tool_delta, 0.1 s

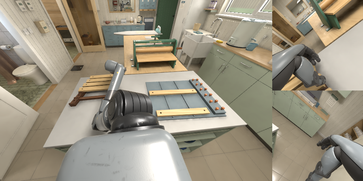R 540 247 -85, 0 100 0, 99 0 12, 96, tips 17 -13 122, 29 106 123, 6 107 125, -18 107 121. L -162 493 666, 0 100 9, 11 9 -99, 45, tips 17 -16 124, 26 -77 125, 6 -78 125, -13 -40 67. Base. Head 83 45. Camera 587, 0 70 71, 100 0 0

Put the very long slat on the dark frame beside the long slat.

R500501500 L553489502499500501501t500500500i500500500m500500500r500500499 B500500500
